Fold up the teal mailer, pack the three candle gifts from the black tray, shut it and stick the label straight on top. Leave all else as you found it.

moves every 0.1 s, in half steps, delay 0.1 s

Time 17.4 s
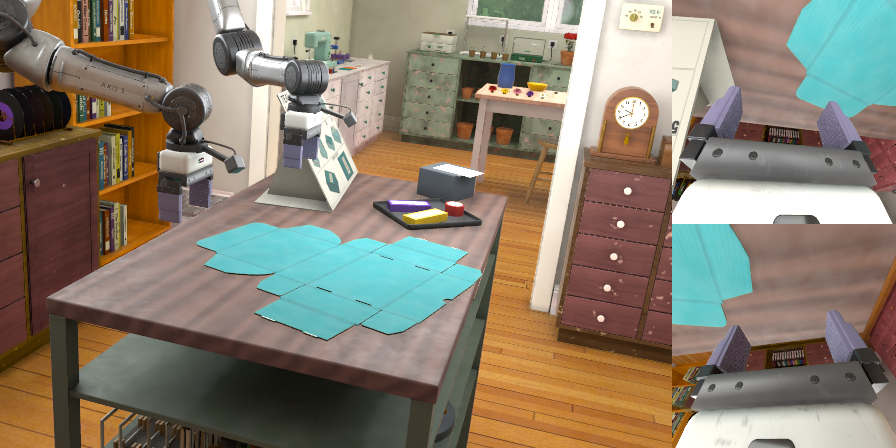C517 R442597557500600500470500405094e364528564 L488592644500600500470500405094e443542712

hold
B500497500
B500491500
B500482500
B500472500
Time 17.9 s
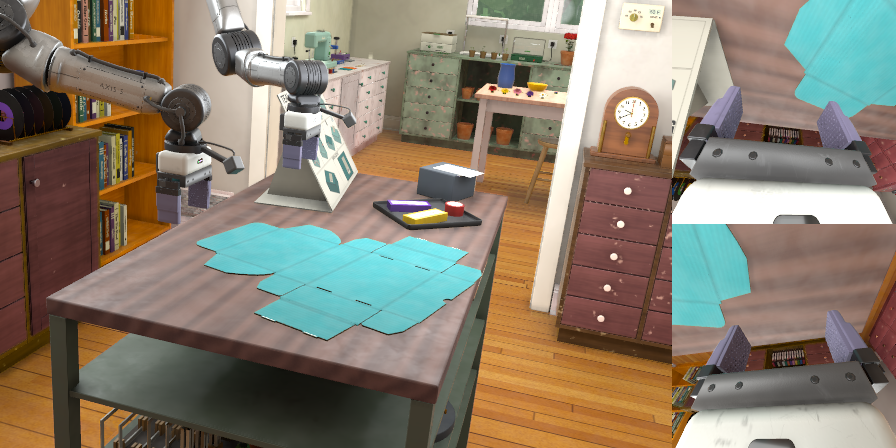C517 R441598554500600500470500405094e363528560 L487592641500600500470500405094e442542709

B500463500
B500455500
B500447500
B500441499
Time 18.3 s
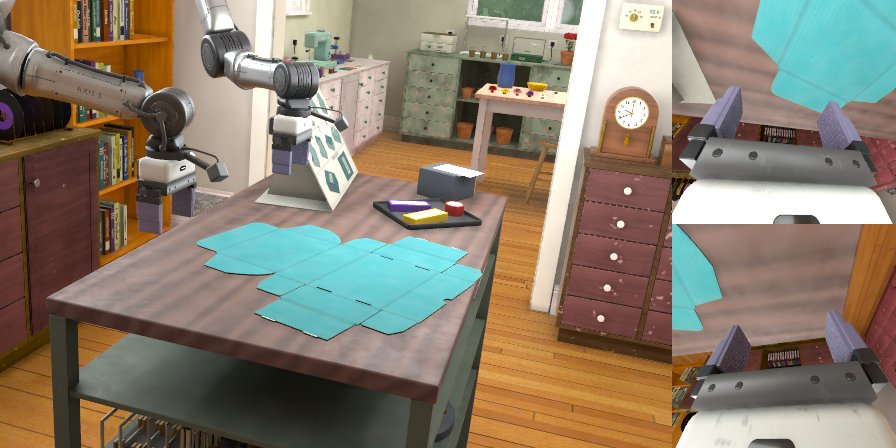C517 R434598533500600500470500405094e357528543 L480592620500600500470500405094e436542691

B500437499
B500434500
B500431500
B500429500
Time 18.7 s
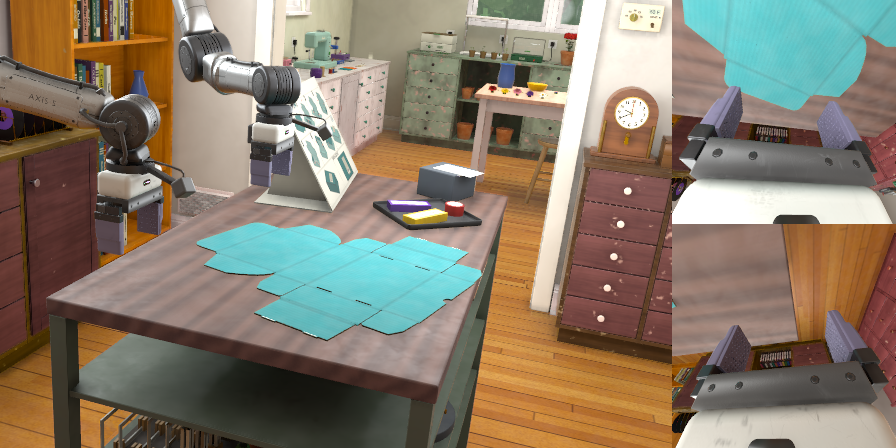C517 R425598505500600500470500405094e348528516 L471592592500600500470500405094e428542664

B500429500
B500430500
B500433499
B500437499
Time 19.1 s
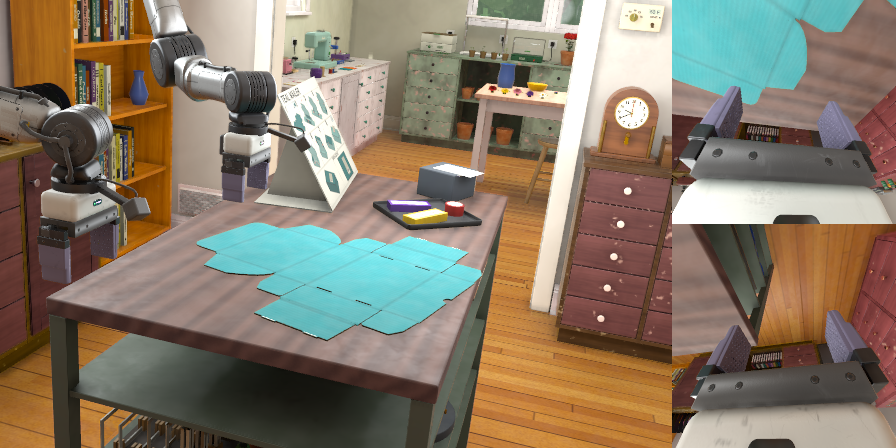C517 R416597477500600500469500405094e339528488 L462592564500600500470500405094e419542636

B500442500
B500447500
B500454500
B500462500
